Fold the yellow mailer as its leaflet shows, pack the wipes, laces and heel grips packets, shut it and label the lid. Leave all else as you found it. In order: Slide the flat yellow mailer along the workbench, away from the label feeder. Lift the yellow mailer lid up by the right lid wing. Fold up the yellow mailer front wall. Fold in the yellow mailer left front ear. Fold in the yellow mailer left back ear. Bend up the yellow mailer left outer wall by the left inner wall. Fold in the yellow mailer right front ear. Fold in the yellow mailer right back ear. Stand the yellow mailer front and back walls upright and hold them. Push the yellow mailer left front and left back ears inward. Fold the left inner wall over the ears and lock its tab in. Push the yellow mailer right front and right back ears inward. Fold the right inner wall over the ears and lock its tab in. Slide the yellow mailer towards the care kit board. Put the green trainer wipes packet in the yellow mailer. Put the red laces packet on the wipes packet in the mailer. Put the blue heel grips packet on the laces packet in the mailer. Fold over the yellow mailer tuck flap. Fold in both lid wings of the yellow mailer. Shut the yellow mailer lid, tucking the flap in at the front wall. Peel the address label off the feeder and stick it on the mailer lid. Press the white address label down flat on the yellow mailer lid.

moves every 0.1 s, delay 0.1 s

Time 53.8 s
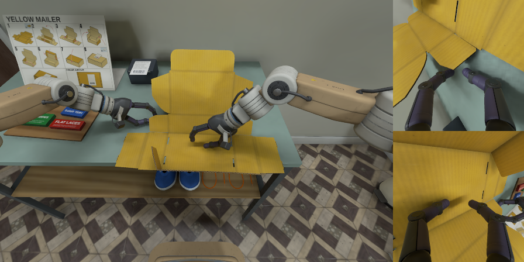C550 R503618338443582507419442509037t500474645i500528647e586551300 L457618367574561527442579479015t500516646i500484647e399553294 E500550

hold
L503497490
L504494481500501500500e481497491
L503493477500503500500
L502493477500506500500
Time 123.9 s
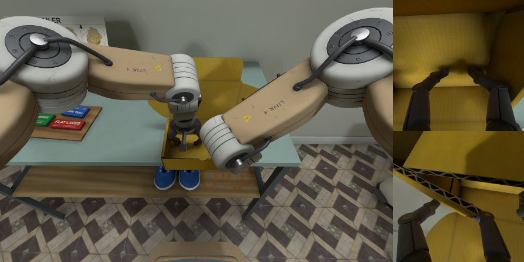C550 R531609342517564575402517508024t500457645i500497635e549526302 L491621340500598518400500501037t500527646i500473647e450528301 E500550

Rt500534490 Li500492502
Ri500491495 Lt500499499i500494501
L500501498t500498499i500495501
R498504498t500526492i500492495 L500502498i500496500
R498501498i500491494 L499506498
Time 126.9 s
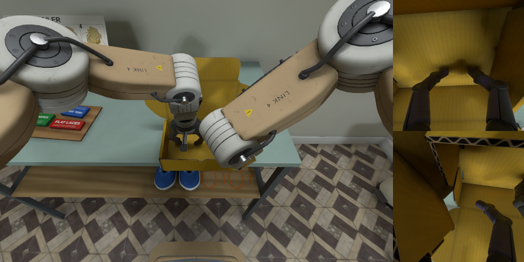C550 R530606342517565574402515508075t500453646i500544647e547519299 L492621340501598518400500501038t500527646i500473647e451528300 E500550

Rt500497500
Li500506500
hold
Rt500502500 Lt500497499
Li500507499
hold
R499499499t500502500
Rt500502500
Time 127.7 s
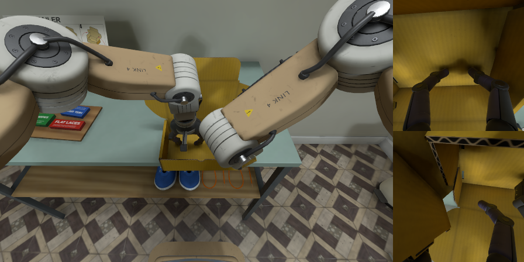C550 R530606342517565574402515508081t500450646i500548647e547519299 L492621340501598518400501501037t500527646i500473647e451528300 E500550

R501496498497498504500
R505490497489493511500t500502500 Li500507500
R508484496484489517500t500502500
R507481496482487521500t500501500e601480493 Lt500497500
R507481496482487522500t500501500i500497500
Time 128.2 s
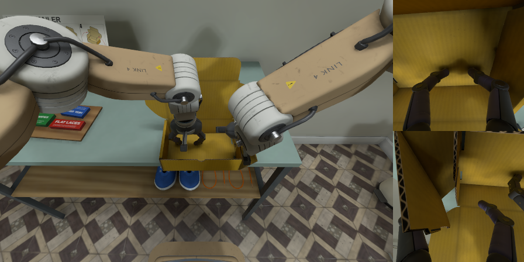C550 R531603341501576566400502499079t500452646i500548647e567512301 L492621340501598518400501501036t500527646i500474646e451528300 E500550

R507483498483487523500t500505500i500491500 Lt500496500
R509485500484488524500t500501500i500497500
R511487502485489525500t500508500i500489499 Lt500495500
R511488502485490525500t500499500i500503500
R511488502484489525500t500499500 Lt500495500
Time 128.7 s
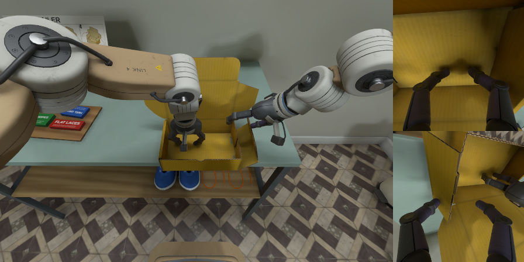C550 R534596340457582537410460484070t500455646i500542647e609515289 L492621340501598518400501501036t500527646i500475647e450528300 E500550

R512491502485490525500t500499500i500504500 Lt500495500
R515497503488493526500 Li500506500
R518503503489494528500t500502500i500496500 Lt500495500
R519506503490495529500t500510499i500484498
R518509503491497527500t500502500i500498500
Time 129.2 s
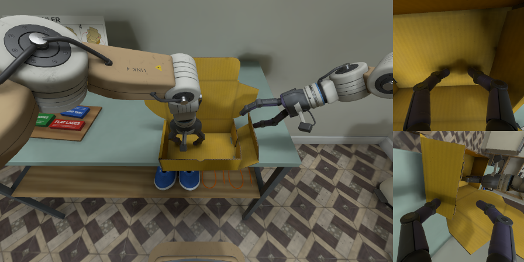C550 R541592341419558509441420487070t500456646i500543647e620530283 L492621340500598518400500501035t500527646i500475647e450528300 E500550

R515515502492498525500t500513499i500483498 Li500505499
R512520501493498522500t500502501i500501501
R510524501495499519500t500504500i500493500
R505527500496500516500i500503501 Li500503500
R499529499498500512500 Lt500497500
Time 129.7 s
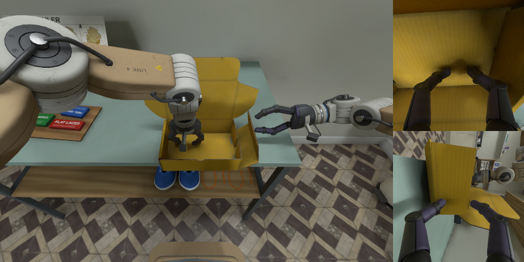C550 R549600342402520499480402498049t500466646i500532646e616554284 L491621340500598518400499500031t500525646i500477646e451528300 E500550

R492524498499500509500t500501500i500502500 Li500501501
R485512498499500506500 Li500500501
R482502498499501503500 Lt500498500i500499501
R482498499500501502500
R483497499 Li500498501
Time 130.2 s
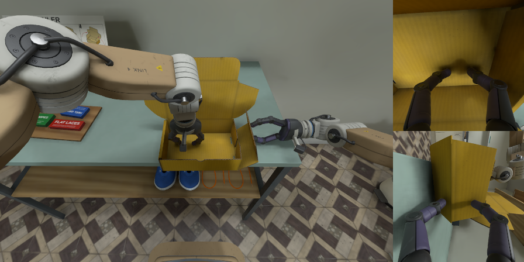C550 R545609342400505499495400500050t500467646i500533646e605568285 L491621340499598518400499500031t500525646i500477646e451528300 E500550

R483496499i500499500 Li500497501
R485496499500500500500 Lt500498500
R487496499 Lt500499500i500496501
R489496499 Li500495501
Li500495502
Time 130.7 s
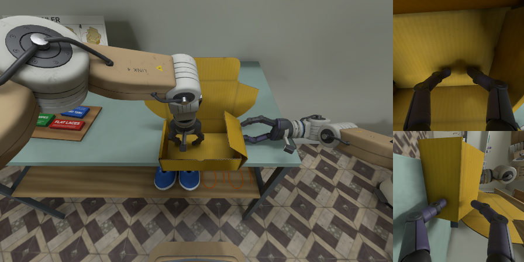C550 R537607342400504499496400500049t500467646i500532646e605568286 L491621340499598518400499500031t500525646i500477646e451528300 E500550

R497498499 Li500494502
Lt500500501
Li500493503
R497496499501500497500i500501500
R494492498502500489500 Lt500501501i500492503
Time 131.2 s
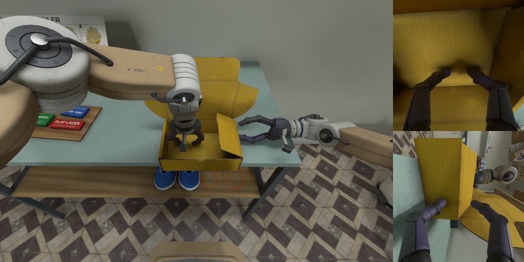C550 R536607342400504499496400500049t500467646i500532646e605568286 L491621340499598518400499500031t500525646i500477646e451528300 E500550

R492489497503501482500t500499500i500502500
R491489496504501480500t500499500 Li500491503
R492491496505501480500i500502500e512459505 Lt500501501i500490503
R492493497505501481500 Li500489503
R492494497505502480500t500500501 Lt500502501
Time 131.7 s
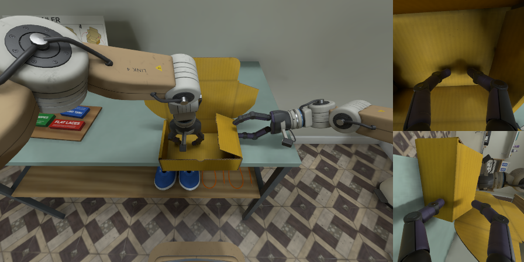C550 R533604341405533502467406494054t500463646i500534646e614551287 L491621340500598518400500500031t500525646i500477646e451528300 E500550

R492495497505502480500t500501500i500501500 Li500488503
R493496497506502480500
R492498498506503480500 Li500487503
R492499497507504479500t500503499 Lt500503502i500486503
R491500497508504479500
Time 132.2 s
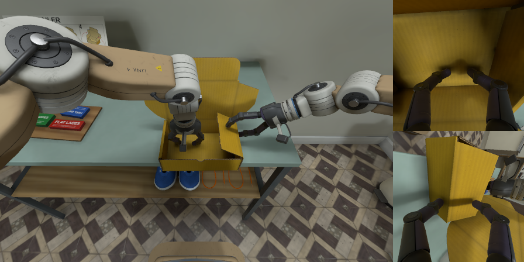C550 R530604340423563511436424488057t500462646i500535646e614535289 L491621340500598518400500500031t500525646i500477646e451528300 E500550

R492501498508505479500i500501500e479475512 Li500485503
R492502498508505479500
R493502498508506480500t500501500 Lt500504501i500486503
R493503498509507481500
R493503499510508481500 Lt500505501i500486503
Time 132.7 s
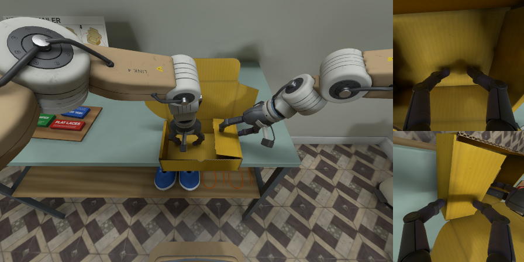C550 R527606340454584528411456486055t500464646i500536646e603523295 L491622340500598518400500500033t500525646i500475646e451528300 E500550

R493504498510508480500i500500501
R494504499509508482500t500500501e445488512
R495504499509508484500e446490508 Li500485503
R496504499509508486500i500498500 Lt500505502
R497505499509508487500
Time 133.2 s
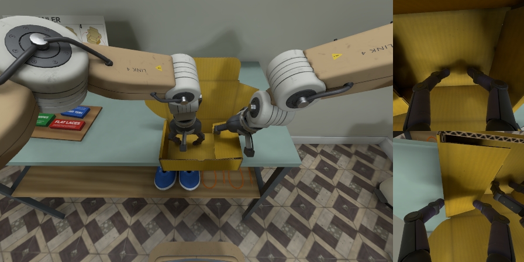C550 R526608340487587548401489494056t500464646i500537647e579515301 L492621340500598518400500500033t500525646i500475646e451528300 E500550

R499506498510508488500t500504499i500495499 Lt500506502
R500507497513507491500t500512497i500483496 Li500485503
R501508496513505494500t500522494i500469491 Li500485503
R502509496510503497500t500531489i500457482
R501510497507501499500i500465484 Lt500507502
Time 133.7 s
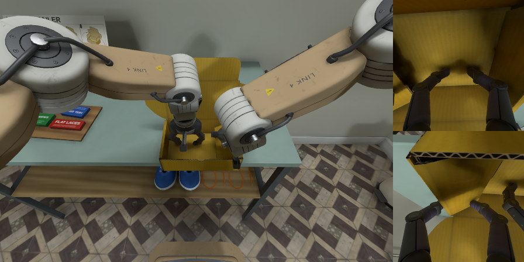C550 R527610340509575565400507506040t500470645i500526644e556519301 L492621340500598518400500500034t500525646i500475646e451528300 E500550

R499510496506500500500t500522493i500483494 Li500484503
R498511496505500501500t500511497i500497500
R498512496503500501500t500498500i500507503
R500511497502499501500t500499503i500521510
R501508498502499502500t500499503i500523510
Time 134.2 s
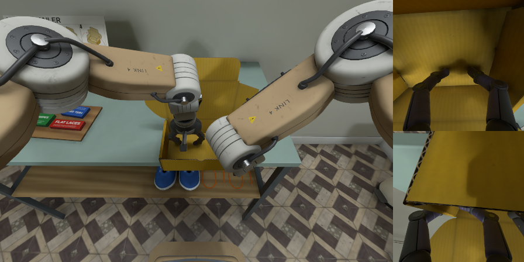C550 R528613340510567574400507507015t500476644i500507639e550525301 L492621340500598518400500501035t500526646i500474647e451528301 E500550

R503506499502499502500t500506500i500497502
R504505499t500514495i500468486
R504503499501499501500t500517492i500466485 Li500486503
R503501499501498502500t500510496i500484494 Lt500507502
R504501498500497502500t500513495i500484493
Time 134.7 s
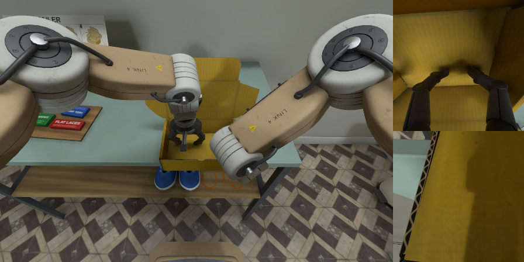C550 R530616340506564576400504505018t500479645i500513644e551528302 L492621340500598518400500501035t500526646i500474647e451528300 E500550

R504501499500497502500t500516493i500479490
R505501499500498502500t500519492i500474486
R505501499500498502500t500521490i500469482 Lt500508502
Rt500522489i500464478
R504502499499500500500t500523488i500462476 Li500487503
